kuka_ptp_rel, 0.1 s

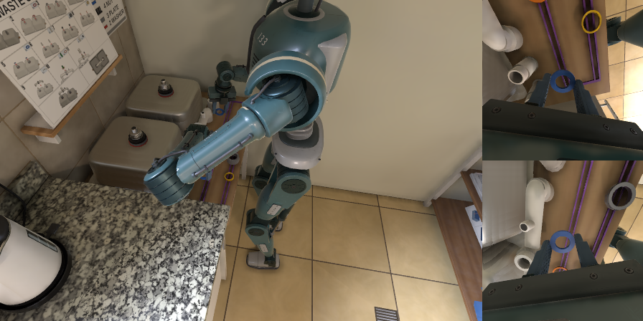R joints -11 16 -19 126 5 -104 91, 305 -195 132, 16 -6 -99, -91 -40 -12, 40. L joints 66 41 -112 118 53 -67 -31, 293 144 108, 0 -1 -100, -87 50 0, 40. Torso joints 494. Base. Camera 73 738 927, 9 -64 -77, -99 -16 2

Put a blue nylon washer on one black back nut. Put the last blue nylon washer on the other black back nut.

R: PTP_REL {A1 3.28, A2 -0.62, A3 0.93, A4 -1.08, A5 0.11, A6 -0.82, A7 -0.34}
R: GRIP(28.3)
L: PTP_REL {A1 1.95, A2 -0.80, A3 1.69, A4 -1.63, A5 3.62, A6 -0.95, A7 -2.31}
L: GRIP(28.5)
